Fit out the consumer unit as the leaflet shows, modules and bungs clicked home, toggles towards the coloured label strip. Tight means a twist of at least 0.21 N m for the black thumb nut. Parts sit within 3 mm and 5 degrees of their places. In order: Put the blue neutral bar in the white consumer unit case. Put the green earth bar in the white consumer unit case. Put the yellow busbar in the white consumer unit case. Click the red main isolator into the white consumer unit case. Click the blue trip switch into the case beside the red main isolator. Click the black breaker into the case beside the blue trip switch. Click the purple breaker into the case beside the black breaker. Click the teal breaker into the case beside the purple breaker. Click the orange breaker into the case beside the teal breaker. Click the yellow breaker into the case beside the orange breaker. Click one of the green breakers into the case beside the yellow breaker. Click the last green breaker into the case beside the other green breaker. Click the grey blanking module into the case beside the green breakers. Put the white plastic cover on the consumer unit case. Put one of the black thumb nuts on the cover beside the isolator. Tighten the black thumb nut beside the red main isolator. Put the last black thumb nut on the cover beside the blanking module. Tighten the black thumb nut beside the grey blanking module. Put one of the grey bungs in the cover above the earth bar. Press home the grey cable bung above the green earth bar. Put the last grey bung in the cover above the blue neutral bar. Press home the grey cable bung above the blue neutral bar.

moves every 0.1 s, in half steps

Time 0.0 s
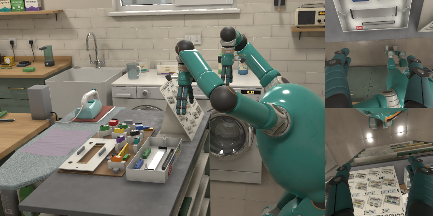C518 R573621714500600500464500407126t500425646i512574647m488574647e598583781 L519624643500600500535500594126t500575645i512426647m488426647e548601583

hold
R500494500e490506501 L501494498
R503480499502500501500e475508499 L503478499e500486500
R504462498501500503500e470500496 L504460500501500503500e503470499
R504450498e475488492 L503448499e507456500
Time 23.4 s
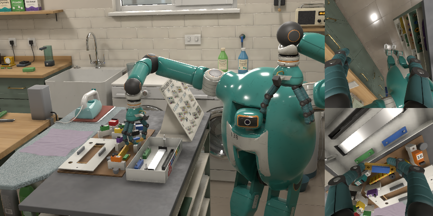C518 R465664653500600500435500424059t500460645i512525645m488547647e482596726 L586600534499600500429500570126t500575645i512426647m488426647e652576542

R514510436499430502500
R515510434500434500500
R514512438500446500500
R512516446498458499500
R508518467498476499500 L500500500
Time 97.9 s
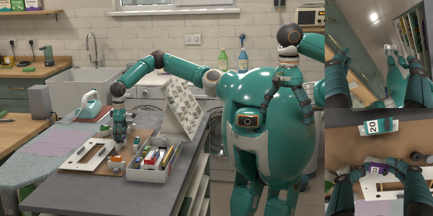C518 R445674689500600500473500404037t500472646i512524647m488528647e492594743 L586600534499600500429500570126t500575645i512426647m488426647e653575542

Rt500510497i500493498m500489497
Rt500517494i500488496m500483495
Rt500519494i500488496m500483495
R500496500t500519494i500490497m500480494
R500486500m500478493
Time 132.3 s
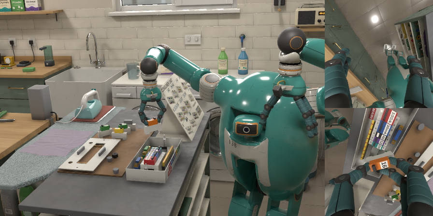C518 R483642655500600500402500479027t500474645i512528647m488509642e497585728 L580601512499600500428500570126t500575645i512426647m488426647e647575520

R533576518501578498500
R523586512500574500500
R512584507500562500500
R505574503500548500500
R500552500500528500500
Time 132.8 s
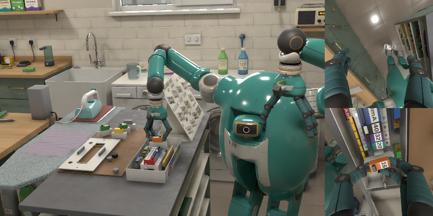C518 R488665658500600500409500542027t500474645i512528647m488509642e498584729 L580601512499600500428500570126t500575645i512426647m488426647e647575520

R501532498
R500514500
R500502500500500500500
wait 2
R500500500
Rt500516495i500476492
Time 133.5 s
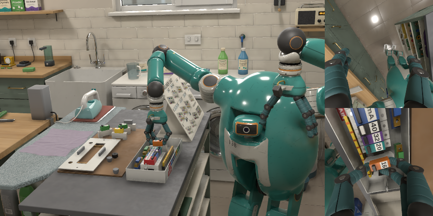C518 R488668658500600500410500544027t500474645i512528647m488509642e497585728 L580601512499600500428500570126t500575645i512426647m488426647e647575520

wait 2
R499500497
R500502493501502503500
R499504490501502505500
R500506488501502505500
R499506490
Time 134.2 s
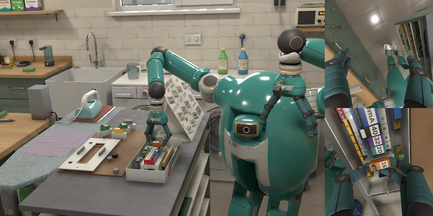C518 R488669656497600501411497545027t500474645i512528647m488509642e494587727 L580601512499600500428500570126t500575645i512426647m488426647e647575520

R499504490501502503500
R499504490502502504500
R501506491502500504500
R500508493501500503500
R499510497
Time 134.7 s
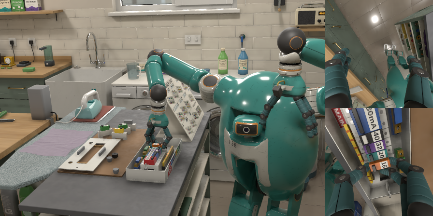C518 R488671654495600502411494546027t500474645i512528647m488509642e491589724 L580601511499600500428500570126t500575645i512426647m488426647e647575520

R500510500
R502510501
R500512500
R500516500
R499518502499500497500
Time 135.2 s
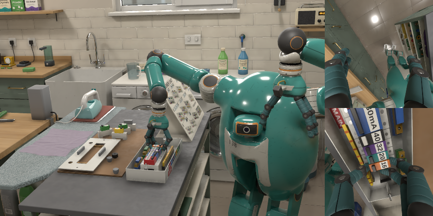C518 R488673654494600502411494546027t500474645i512528647m488509642e490590723 L580601511499600500428500570126t500575645i512426647m488426647e647575520

R499518502499500495500
R499520502
R499522502499500497500t500517494i500479495
R499522502499500497500
R497500501500500500500
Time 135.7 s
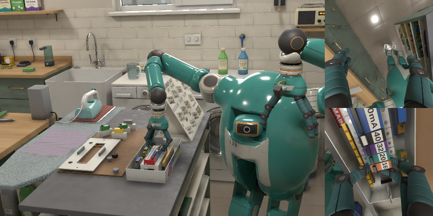C518 R488674654496600500411497546026t500476644i512530646m488509642e490590724 L580601512499600500428500570126t500575645i512426647m488426647e647575520

R497500501501500498500 L496500500
hold
hold
hold
hold
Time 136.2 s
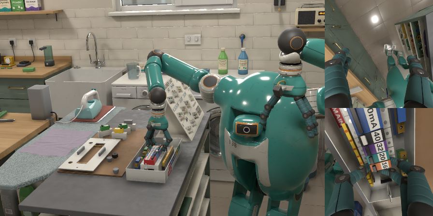C518 R488673654497600501411497545027t500476644i512530647m488509642e490590724 L580601512499600500428500570126t500575645i512426647m488426647e647576520

R500496500500500500500
R500488500502500501500
R500484500502500504500
R500480500
R501482498501500503500t500517494i500476493m500499500
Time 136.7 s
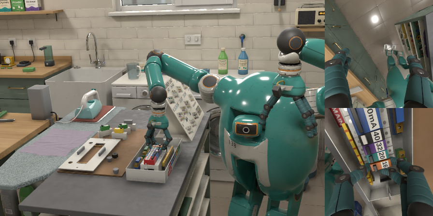C518 R488672654495600502411495545026t500476644i512530648m488509642e491590724 L580601512499600500428500570126t500575645i512426647m488426647e647576520

hold
hold
hold
R499502502
hold
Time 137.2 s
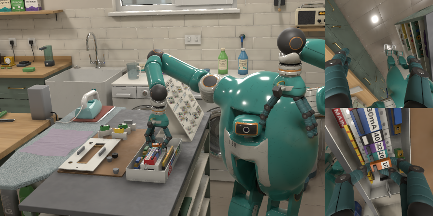C518 R488670654494600502411494545026t500477644i512530648m488508642e491589724 L580601511499600500428500570126t500575645i512426647m488426647e647576520

hold
R502502501501500503500
R503504499
hold
R502502501
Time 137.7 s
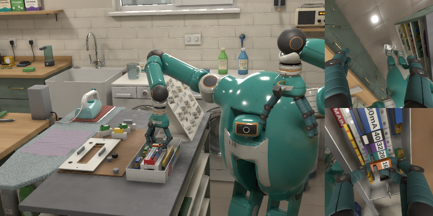C518 R488671654493600503411493545026t500477644i512530648m488508642e490590723 L580601511499600500428500570126t500575645i512426647m488426647e647576520

R502506501
R500508500
R500510500
R500512500
R500514500
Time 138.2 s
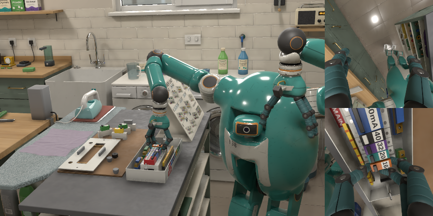C518 R488672654493600503411492545025t500477644i512531648m488508642e490590723 L580601511499600500428500570126t500575645i512426647m488426647e647575520

R499516502
R499516502499500497500t500515495i500474492
R498520503
R498520503499500497500
R499522502499500497500t500516495i500475494
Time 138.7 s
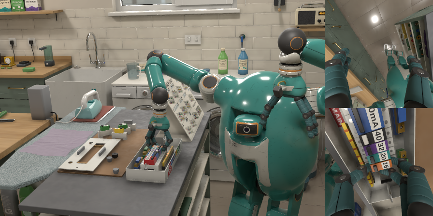C518 R488674654494600502411494545025t500478643i512531647m488508642e490590723 L580601511499600500428500570126t500575645i512426647m488426647e647575520

R499526502500500496500
R496528502
R496502500500500500500 L496500500
hold
R498504499
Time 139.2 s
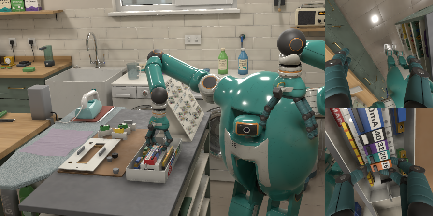C518 R488674654494600502411494545025t500477644i512531647m488508642e490590723 L580602511500600500428500570126t500575645i512426647m488426647e647576520

hold
R498504499499500497500
hold
hold
R498500499
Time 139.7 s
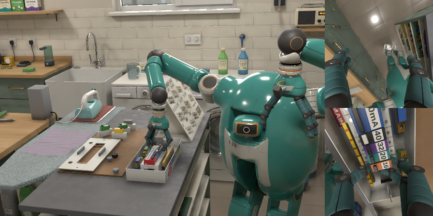C518 R488673654495600501411495545025t500477644i512531648m488508642e490590724 L580601511499600500428500570126t500575645i512426647m488426647e647576520

R498496499502500501500
R498492499502500504500
R500490500502500504500
R500490500t500516494i500477494m500501501
R499490497t500514495i500478494
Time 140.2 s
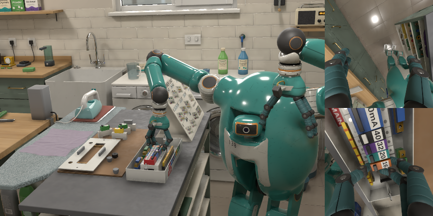C518 R488673654493600503411493545026t500477645i512531649m488508642e490590723 L580601511499600500428500570126t500575645i512426647m488426647e647576520

Rt500513495i500479494m500502501
Rt500511496i500480494m500503501
R500500500i500481495m500503501
hold
R502498501
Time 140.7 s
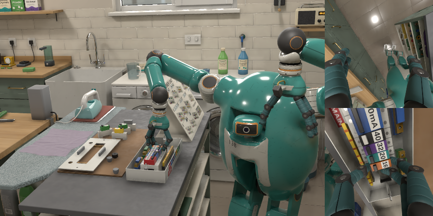C518 R488673654493600503411493545028t500476645i512531649m488511643e490590723 L580601512499600500428500570126t500575645i512426647m488426647e647575520

hold
R500500500
hold
hold
hold
hold
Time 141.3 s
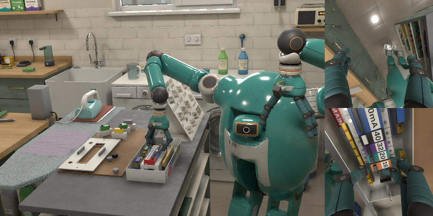C518 R488673654493600503411493545028t500476645i512531649m488512644e490590723 L580601511499600500428500570126t500575645i512426647m488426647e647576520

R499496502t500506498i500489498
R499492502t500501500i500499500
R500492500t500499500i500501500m500501500
R501492498t500498500i500503500m500503500 L500500500
Rt500497499i500504499m500505500
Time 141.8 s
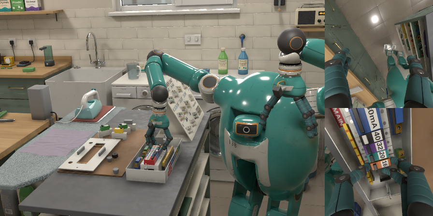C518 R488671654493600503411493545032t500474645i512533649m488513644e490590723 L580601511499600500428500570126t500575645i512426647m488426647e647576520

Rt500493500i500506499m500512501
R502494501t500491500m500518502
R502482501t500493501i500501499m500516503e508484502
R500462500i500498499m500511502e518468502
R502434501m500506501e529456506
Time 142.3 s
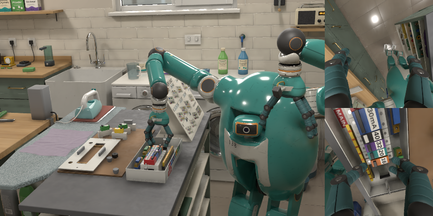C518 R488668654493600503411493546052t500465645i512536647m488531646e492587724 L580601511499600500428500570126t500575645i512426647m488426647e647576520

R500414500
R499422497499500502500
R501442498
R498460499
R499476502
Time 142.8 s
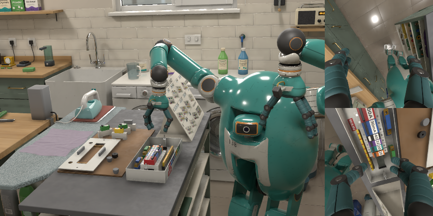C518 R488649654492600502411492545053t500464646i512535647m488534646e499579726 L580601511499600500428500570126t500575645i512426647m488426647e647575520

hold
R500498500
hold
hold
B497499500
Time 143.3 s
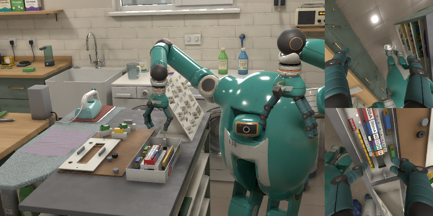C518 R488649654493600502411492546053t500464646i512535647m488534646e500578726 L580601511499600500428500570126t500575645i512426647m488426647e647575521

B490494500
B482489501
B481489501
B489494500
hold
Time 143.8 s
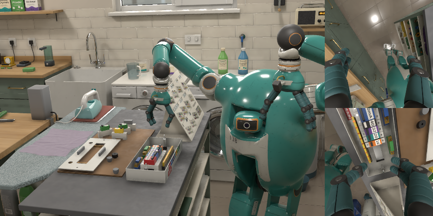C518 R491649663492600502411492546053t500464646i512535647m488534646e501578734 L582600521499600499428500570126t500575645i512426647m488426647e650575528

hold
hold
hold
hold
hold
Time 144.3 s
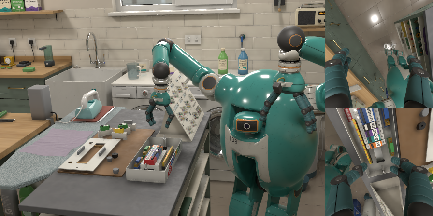C518 R490649662492600502411492545053t500464646i512535647m488534646e501578733 L582601519499600500428500570126t500575645i512426647m488426647e649575528

hold
hold
hold
R490502513t500496500i500503500m500505500
R477506526t500488500i500512500m500513500 L500500500
